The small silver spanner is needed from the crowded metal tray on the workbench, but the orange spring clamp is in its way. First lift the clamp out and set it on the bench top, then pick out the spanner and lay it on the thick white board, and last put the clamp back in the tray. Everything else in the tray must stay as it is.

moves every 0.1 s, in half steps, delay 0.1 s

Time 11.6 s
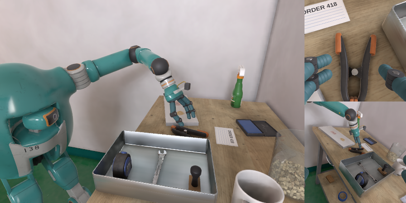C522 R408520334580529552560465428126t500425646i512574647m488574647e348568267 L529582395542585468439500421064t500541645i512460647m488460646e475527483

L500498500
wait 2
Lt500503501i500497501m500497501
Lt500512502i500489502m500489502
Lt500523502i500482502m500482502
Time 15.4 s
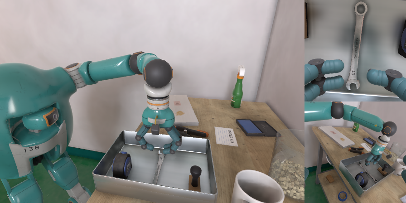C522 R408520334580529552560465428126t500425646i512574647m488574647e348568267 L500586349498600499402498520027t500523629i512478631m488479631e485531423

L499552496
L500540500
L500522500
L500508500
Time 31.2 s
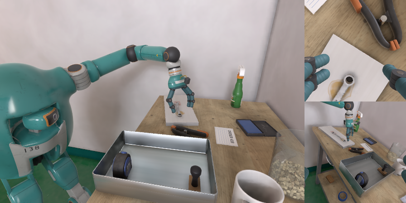C522 R408520334580529552560465428126t500425646i512574647m488574647e348568267 L530581419520595477412507452074t500548646i512457647m488457647e470527490

L497508425482466493500t500495500e518504476
L498514429482468491500t500499500i500499500m500499500e517500474
L499520435482470491500t500493499i500505499m500506499e519508474
L498524451487474495500t500498500i500499500m500499500
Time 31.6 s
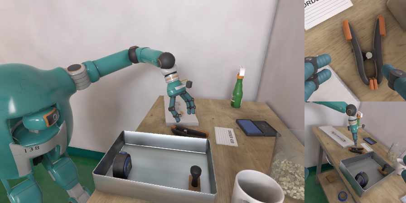C522 R408520334580529552560465428126t500425646i512574647m488574647e348568267 L530583402532590471428504431070t500546646i512459647m488459647e475528485

L498524472491482496500t500495500i500503500m500503500
L500516490493492497500t500501500i500497500m500497500
hold
hold
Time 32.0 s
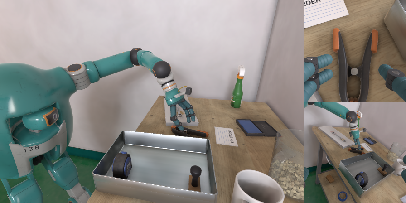C522 R408520334580529552560465428126t500425646i512574647m488574647e348568268 L529588395539587469438500422064t500541646i512461647m488461647e477531481

L500500500
hold
L500508500
L500518500
L500530500
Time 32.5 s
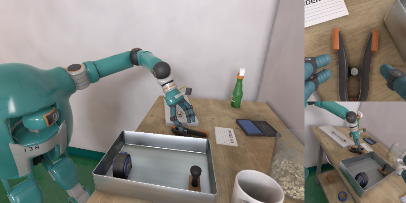C522 R408520334580529552560465428126t500425646i512574647m488574647e348568268 L529588395539587469438500422068t500543646i512458646m488459647e477531482

L502538500
L502536502
L500528502
L498516500
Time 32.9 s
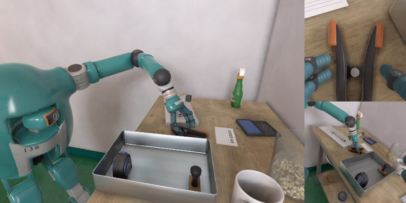C522 R408520334580529552560465428126t500425646i512574647m488574647e348568268 L530596395539587469438500422068t500543646i512458646m488459647e478533481

hold
L500504500
Lt500495500i500505500m500505500
hold
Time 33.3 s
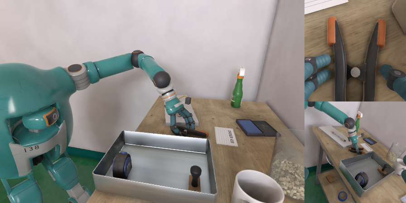C522 R408520334580529552559465428126t500425646i512574647m488574647e348568268 L530597395539587469438500422068t500543646i512458646m488458646e478534481

Lt500495500i500505500
Lt500495500i500505500m500505500
Lt500495500i500505500
Lt500495500i500505500
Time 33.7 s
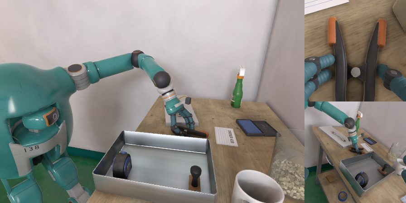C522 R408520334580529552560465428126t500425646i512574647m488574647e348568268 L530597396539587469438500422058t500537646i512464647m488459646e478534481

Lt500497499i500502499m500503500
Lt500491498i500507499m500507500
Lt500485497i500512498m500512499
Lt500484497i500514498m500514499
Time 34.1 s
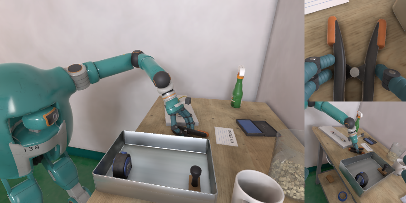C522 R408520334580529552560465428126t500425646i512574647m488574647e348568268 L530597396539587469438500422055t500534645i512464646m488461646e478534481

Lt500484497i500518497m500512499
Lt500484496i500519497
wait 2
L500490498
L500474498
L500450498
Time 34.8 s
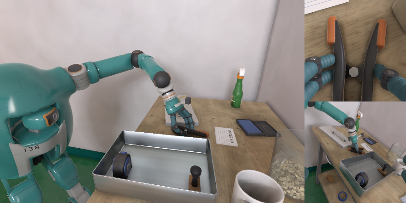C522 R408520334580529552560465428126t500425646i512574647m488574647e348568267 L529597395539587469438500422051t500533645i512465647m488465646e478534481

L498436500
L498442500500498500500
L500462500
L502480498500500500500
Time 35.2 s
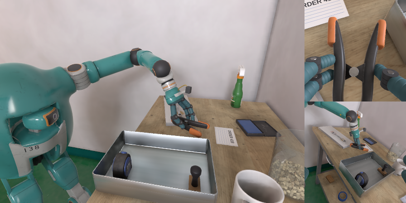C522 R408520334580529552559465428126t500425646i512574647m488574647e348568267 L529585395539587469438500421051t500533645i512465647m488465646e477530482

hold
hold
hold
L497484496500502500500
L494468493500506500500
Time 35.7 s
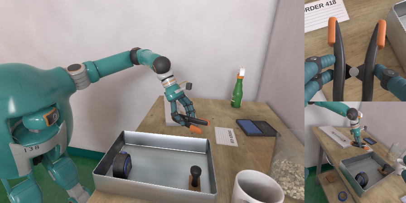C522 R408520334580529552560465428126t500425646i512574647m488574647e348568267 L529583395539587469438500421051t500533645i512465647m488465646e477530481

L489452484500516500500
L480444473500526500500
L476452462502532500500
L473462457502536500500e508488478
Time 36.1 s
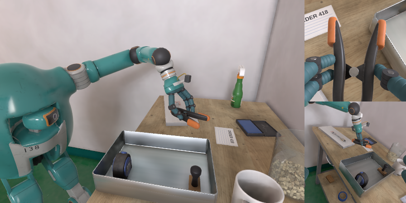C522 R408520334580529552560465428126t500425646i512574647m488574647e348568267 L527573391535587465430500429051t500533645i512465647m488465646e477528480

L468474453500538502500
L467480450500538500500
L466488446500538500500
L466494446500536500500
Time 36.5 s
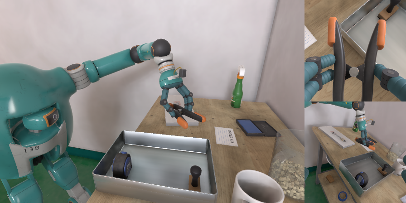C522 R408520334580529552560465428126t500425646i512574647m488574647e348568267 L521567382525587458414500449051t500533645i512465647m488465646e480527475

L464498446500536500500
L464502446502538500500
L466508446502538500500
L467514448500538500500
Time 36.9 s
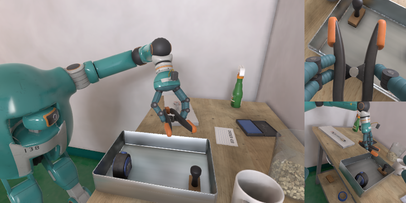C522 R408520334580529552559465428126t500425646i512574647m488574647e348568267 L512566369511588453402501479051t500533645i512465647m488465646e483529466

L470524451500536502500
L472534453500536502500
L473548457500536500500
L475564460500534500500e509528463
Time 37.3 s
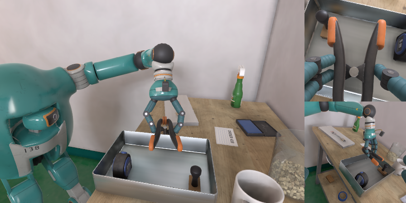C522 R408520334580529552560465428126t500425646i512574647m488574647e348568267 L504571357496588452400500507051t500533645i512465647m488465646e487533456

L482580471500520500500
L488588482
L494576491500502500500
L499550496
